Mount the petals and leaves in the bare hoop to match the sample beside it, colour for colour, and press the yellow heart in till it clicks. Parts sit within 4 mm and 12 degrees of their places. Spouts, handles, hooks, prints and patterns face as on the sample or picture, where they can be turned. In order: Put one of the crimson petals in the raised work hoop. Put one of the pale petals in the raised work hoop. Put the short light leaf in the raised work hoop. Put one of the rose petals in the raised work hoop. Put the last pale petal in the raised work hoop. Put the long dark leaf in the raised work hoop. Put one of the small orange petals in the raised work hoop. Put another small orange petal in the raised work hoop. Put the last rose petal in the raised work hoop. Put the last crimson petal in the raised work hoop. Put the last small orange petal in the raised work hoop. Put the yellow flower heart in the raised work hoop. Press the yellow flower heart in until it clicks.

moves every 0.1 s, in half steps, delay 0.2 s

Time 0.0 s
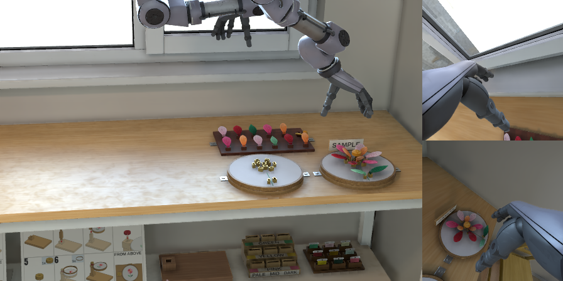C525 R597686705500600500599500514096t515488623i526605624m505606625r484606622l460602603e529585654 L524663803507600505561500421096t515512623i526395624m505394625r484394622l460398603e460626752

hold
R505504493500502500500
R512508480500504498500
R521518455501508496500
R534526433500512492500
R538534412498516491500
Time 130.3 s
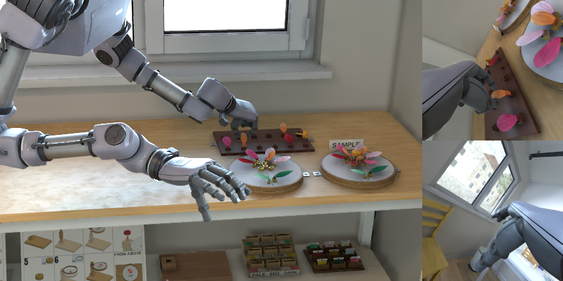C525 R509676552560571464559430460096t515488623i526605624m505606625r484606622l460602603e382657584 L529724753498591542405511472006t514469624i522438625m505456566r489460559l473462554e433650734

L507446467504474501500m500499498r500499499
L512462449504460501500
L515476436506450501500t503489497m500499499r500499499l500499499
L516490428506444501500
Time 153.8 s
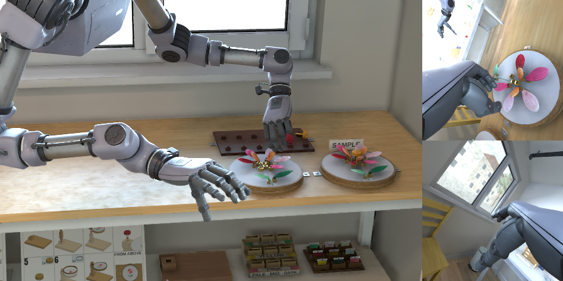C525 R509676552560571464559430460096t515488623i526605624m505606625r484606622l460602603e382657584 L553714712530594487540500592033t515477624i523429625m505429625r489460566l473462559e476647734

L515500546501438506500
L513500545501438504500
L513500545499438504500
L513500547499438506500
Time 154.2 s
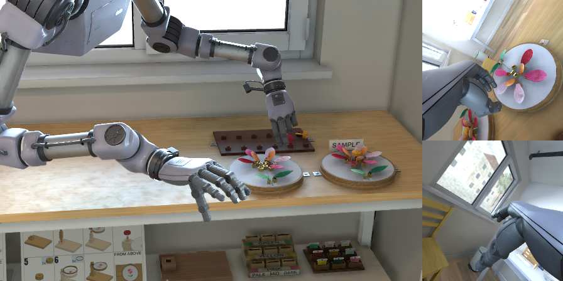C525 R509676552560571464559430460096t515488623i526605624m505606625r484606622l460602603e382657584 L556714722528596500497501600033t515477624i523429625m505429625r489460566l473462559e469642742

L513500545499440506500
L515500546497438505500
L513500545497438505500
L513500547497438504500
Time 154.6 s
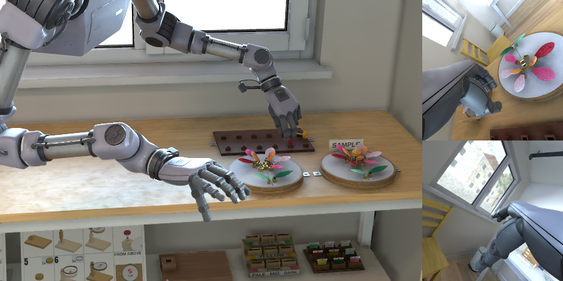C525 R509676552560571464559430460096t515488623i526605624m505606625r484606622l460602603e382657584 L559714732521597511454500589033t515477624i523429625m505429625r489460566l473462559e465639747

L515500548497438504500
L515502548495438503500
L515502548495436503500
L513502549495436503500
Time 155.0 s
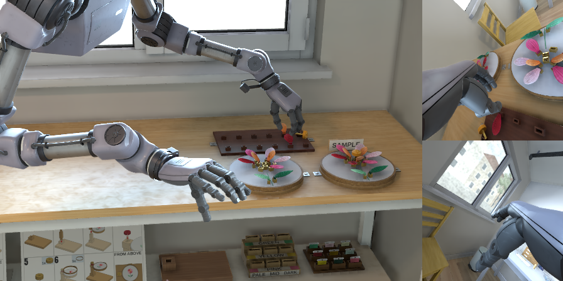C525 R509676552560571464559430460096t515488623i526605624m505606625r484606622l460602603e382657584 L561714742512598515421500562033t515477624i523429625m505429625r489460566l473462559e462639747

L513500547495438503500
L513502547495440503500
L513508545496442501500
L512516541496448499500
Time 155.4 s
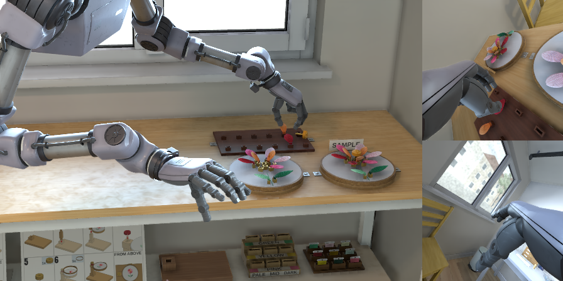C525 R509676552560571464559430460096t515488623i526605624m505606625r484606622l460602603e382657584 L564714752503599514402500522033t515477624i523429625m505429625r489460566l473462559e461642745

L508528530498460500500
L504536521500474502500
L502538511500486502500
L501532504
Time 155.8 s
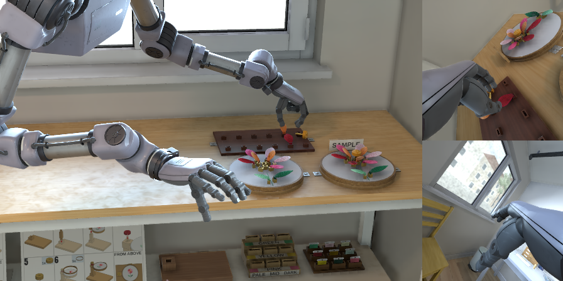C525 R509676552560571464559430460096t515488623i526605624m505606625r484606622l460602603e382657584 L566718759499599511401500489033t515477624i523429625m505429625r489460566l473462559e465646740

L500522500
L498514500
hold
hold
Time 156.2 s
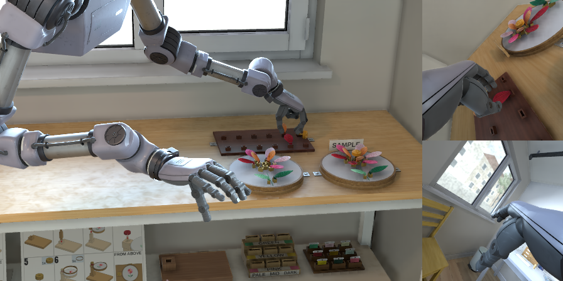C525 R509676552560571464559430460096t515488623i526605624m505606625r484606622l460602603e382657584 L566724760498599511401499486033t515477624i523429625m505429625r489460566l473462559e468648735

hold
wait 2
L500504500500500498500
L500508500
L500514500
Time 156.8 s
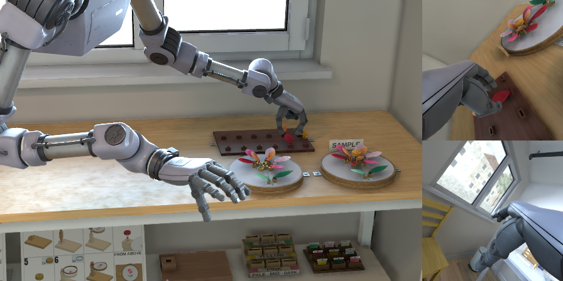C525 R509676552560571464559430460096t515488623i526605624m505606625r484606622l460602603e382657584 L566724760498599511401499486033t515477624i523429625m505429625r489460566l473462559e468649734

L500516500
L500518500500500498500
L498518500t500499500i500501500m500502500
L498512500t500496500i500505500m500505500
